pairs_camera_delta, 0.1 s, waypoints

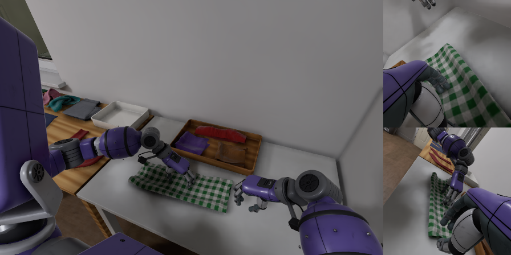R 163 231 599, -10 72 69, -77 -50 41, 22, tips 15 28 124, 24 65 125, 6 66 125, -10 40 66. L -47 219 810, 5 79 61, -94 -17 29, 70, tips 15 -4 125, 24 -89 125, 7 -89 125, -10 -40 66. Base. Camera 1468, -3 -79 -61

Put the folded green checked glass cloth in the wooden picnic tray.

R: position x=+1 y=+0 z=+1 grip=-1 thumb thumb_x=+0 thumb_y=+0 thumb_z=+0 index index_x=+0 index_y=+1 index_z=+0 middle middle_x=+0 middle_y=+0 middle_z=+0 ring ring_x=+0 ring_y=+0 ring_z=+0 | L: position x=+0 y=+1 z=+1 grip=-1 thumb thumb_x=+0 thumb_y=+0 thumb_z=+0 index index_x=+0 index_y=+0 index_z=+0 middle middle_x=+0 middle_y=+0 middle_z=+0 ring ring_x=+0 ring_y=+0 ring_z=+0 | base forward=+1 left=+0 turn_left=+0.0
